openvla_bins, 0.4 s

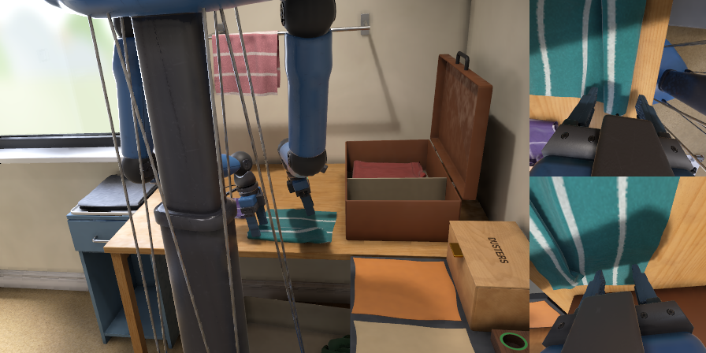R 154 106 1562, 33 87 36, 2 -39 92, 50. L -17 163 1480, 26 91 32, -28 39 -88, 70. Base. Camera 1516, -8 -92 -38

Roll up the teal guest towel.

119 131 96 130 136 131 120 126 120 120 128 120 124 175 128 128 128
